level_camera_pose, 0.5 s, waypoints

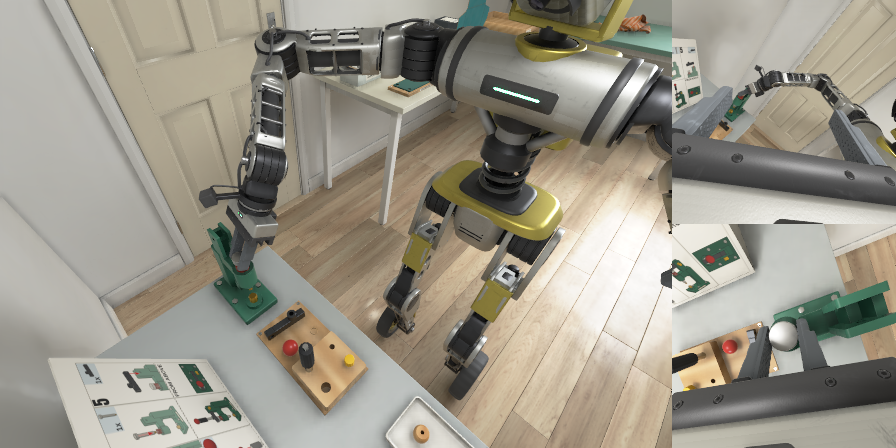R -198 516 417, -36 89 -27, -59 0 81, 29. L 276 171 184, -86 7 50, 43 -41 80, 110. Camera 700, 0 71 71, 100 1 0
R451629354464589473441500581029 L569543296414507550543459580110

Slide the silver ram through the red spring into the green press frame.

R451630354463589473441500581042
